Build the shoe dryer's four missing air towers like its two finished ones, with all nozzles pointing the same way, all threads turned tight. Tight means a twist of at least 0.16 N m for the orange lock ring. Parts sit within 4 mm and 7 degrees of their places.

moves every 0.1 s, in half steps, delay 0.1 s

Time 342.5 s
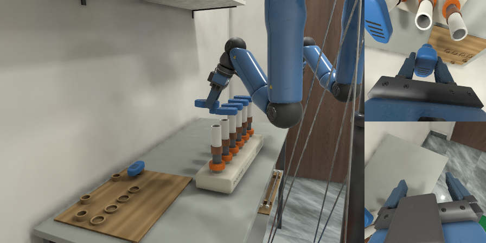C516 R639552635486571569598500520094e661551527 L532561523461591515463500407045e577551450

L535518506498510495500
L514510503
hold
hold
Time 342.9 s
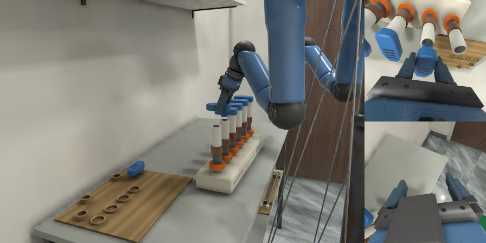C516 R639552635486571569598500520094e661551527 L541565524466592517455500411045e577550446

L500508500
L500516500501498503500
L500518500
L501518498
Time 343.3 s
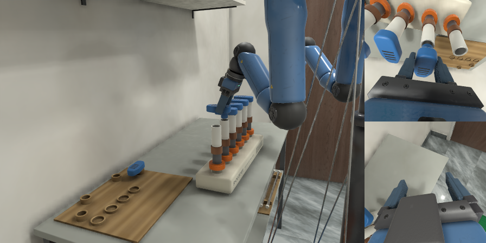C516 R639552635486571569598500520094e661551527 L541566524465592517456500410045e577550445

L501520498
L500524500
L500522500
L500518500
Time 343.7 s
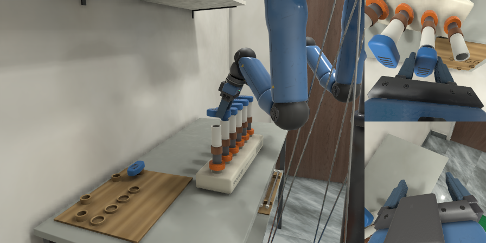C516 R639552635486571569598500520094e661551527 L541571524465592517456500410045e578549442

hold
L500502500
hold
hold
L500502500500498500512
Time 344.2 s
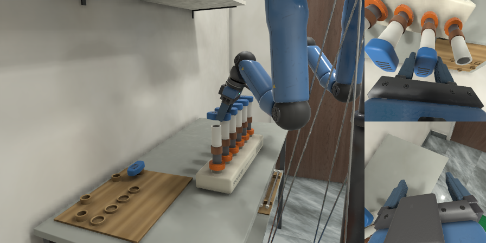C516 R639552635486571569598500520094e661551527 L541573524465592517456500410045e578549441

hold
L500502500500500500500
hold
hold
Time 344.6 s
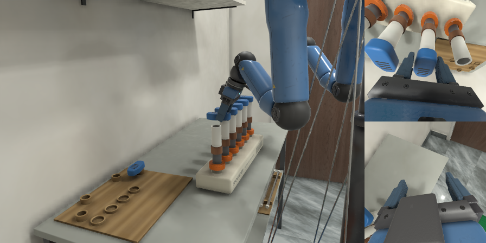C516 R639552634486571569598500520094e661551527 L541574524465592517457500410057e578549441

hold
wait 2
L500482500
L498462499
L493446501502496505500
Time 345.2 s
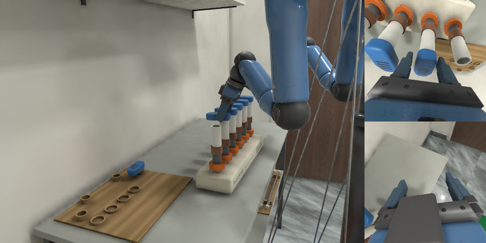C516 R639552634486571569598500520094e661551527 L541572524465592517457500410057e578549442

L486438502503490508500
L474448503504484511500
L458468504505476513500
L434488503503466513500
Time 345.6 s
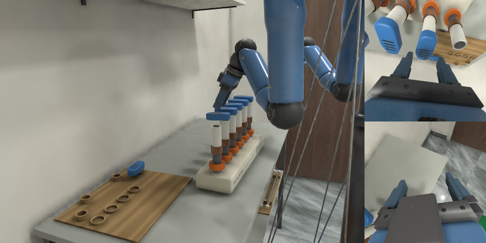C516 R639552635486571569598500520094e661551527 L538560524459590516463500407057e577550448

L412502501503458508500
L403516498501454503500
L401524498499452497500
L402532500499452493500
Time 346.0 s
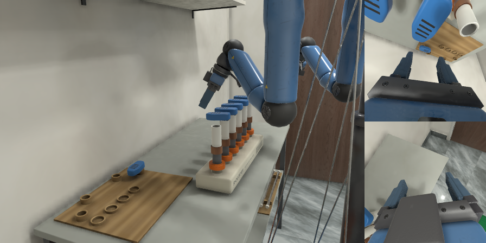C516 R639552634486571569598500520094e661551527 L520560524451587504492500400057e575551459

L405538502502452492500
L410544502502450492500
L411548503503448490500
L413550508505448489500
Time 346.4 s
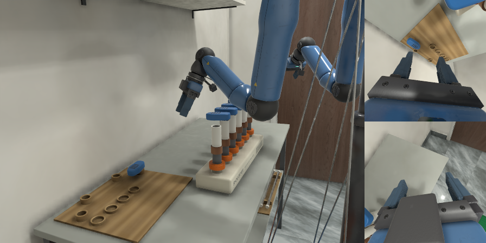C516 R639552635486571569598500520094e661551527 L499569525458590487529500404057e565550473

L414550511508450488500
L413550513511452487500
L414548515513452487500
L412546515516452486500
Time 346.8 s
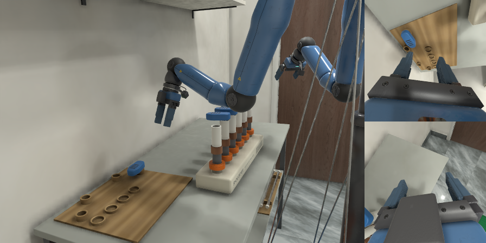C516 R639552635486571569598500520094e661551527 L480580527473594478563499422057e550545485

L413544513518454487500
L420540512516460490500
L432534511514466494500
L450526506510474498500
